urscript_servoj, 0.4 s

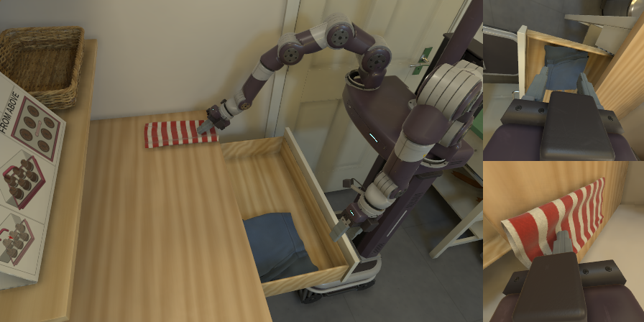R joints 17 64 42 49 -23 -25 -78, 647 -330 858, 76 -6 -64, 64 -5 77, 0. L joints 28 26 36 126 -16 -25 83, 329 301 942, 31 3 -95, 95 9 31, 59. Torso joints 816. Base. Camera 804 700 1755, -22 -66 -72, -97 25 7
servoj([0.2983, 1.1207, 0.7250, 0.8488, -0.3940, -0.4447, -1.3534]) # right
rq_move(255) # right
servoj([0.4888, 0.4473, 0.6235, 2.1984, -0.2872, -0.4359, 1.4547]) # left
rq_move(96) # left
set_torso([0.816])
set_base([0.000, 0.000, 0.0000])

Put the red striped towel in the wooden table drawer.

servoj([0.2905, 1.0995, 0.7504, 0.8631, -0.3630, -0.4555, -1.3770]) # right
set_base([0.000, 0.000, 0.0001])
